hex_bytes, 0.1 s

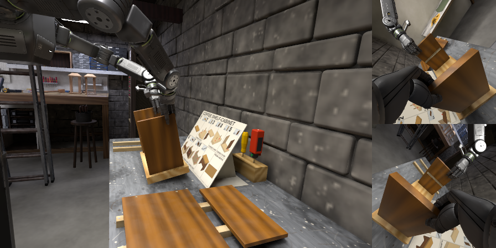R -69 147 821, 22 97 7, -30 0 95, 10, tips 14 26 104, 19 49 106, 4 49 105, -11 49 103, -23 48 92. L -152 147 1090, 21 97 6, -29 0 96, 10, tips 13 -27 104, 18 -49 106, 2 -50 106, -11 -50 103, -24 -48 92. Base. Camera 406, 1 19 98, 100 -5 0

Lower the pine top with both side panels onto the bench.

7F38017D28067AC7FAFFF8008008008008008008008008008008008008008008007FC8007CF7F47AF803FFF800800800800800800800800800800800800800800800800800800
